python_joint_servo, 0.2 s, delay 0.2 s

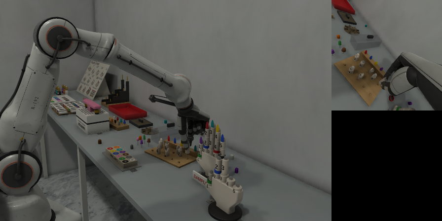R joints 28 15 104 28 37 -67, 649 -215 79, 4 0 -100, 100 4 4, 1, tips 21 51 176, 23 84 178, 9 62 97, -14 57 86, -30 57 78. Torso joints 353. Base. Camera -328 -705 508, 82 50 -26, 53 -85 2
arm.servo_j([0.495, 0.254, 1.812, 0.483, 0.647, -1.171])
arm.gripper.move(0.001)
arm.move_thumb(0.021, 0.051, 0.176)
arm.move_index(0.023, 0.084, 0.178)
arm.move_middle(0.009, 0.062, 0.097)
arm.move_ring(-0.014, 0.057, 0.086)
arm.move_little(-0.030, 0.057, 0.078)
torso.move(0.353)
base.move(0.000, 0.000, 0.000)

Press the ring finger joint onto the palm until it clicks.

arm.servo_j([0.538, 0.141, 1.764, 0.330, 0.826, -1.110])
arm.gripper.move(0.000)
arm.move_thumb(0.023, 0.069, 0.170)
arm.move_index(0.025, 0.066, 0.171)
arm.move_middle(0.009, 0.062, 0.090)
arm.move_ring(-0.015, 0.059, 0.081)
arm.move_little(-0.030, 0.059, 0.073)
